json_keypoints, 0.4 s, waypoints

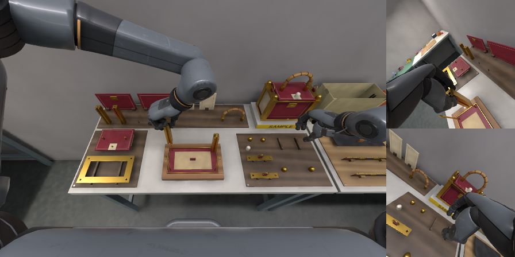R 437 -400 928, 0 0 -100, 100 1 0, 32, tips 17 22 123, 26 71 125, 6 71 124, -13 40 66. L 439 92 974, 0 1 -100, -4 -100 -1, 14, tips 17 -30 123, 25 -61 125, 6 -60 124, -13 -42 57. Base. Head 0 55. Camera 122 0 1404, 57 0 -82, 0 -100 0
{"right": {"points": [436.5, -399.9, 1048.3, 410.4, -400.0, 928.3, 462.8, -399.7, 928.3], "thumb": [17.2, 22.2, 123.4], "index": [25.7, 71.1, 124.9], "middle": [5.6, 71.2, 124.1], "ring": [-13.1, 40.1, 66.3]}, "left": {"points": [439.8, 90.8, 1094.2, 438.7, 75.0, 974.0, 439.9, 109.1, 974.4], "thumb": [16.6, -29.7, 123.1], "index": [24.7, -60.6, 124.5], "middle": [5.6, -60.1, 124.1], "ring": [-13.5, -42.3, 57.1]}, "base": [0.0, 0.0, 0.000], "head": [-0.001, 0.960]}

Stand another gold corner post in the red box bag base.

{"right": {"points": [434.7, -400.6, 1049.2, 409.6, -400.7, 928.9, 462.2, -400.7, 929.4], "thumb": [17.3, 22.2, 123.3], "index": [25.7, 71.7, 124.8], "ring": [-13.4, 40.8, 65.6]}, "left": {"points": [436.5, 91.1, 1034.2, 436.9, 82.1, 914.1, 437.7, 102.0, 914.3], "thumb": [18.9, -47.6, 117.7], "index": [23.8, -50.0, 120.8], "middle": [5.6, -52.7, 121.2], "ring": [-13.3, -41.5, 57.6]}, "base": [0.2, 0.0, 0.000], "head": [0.001, 0.960]}
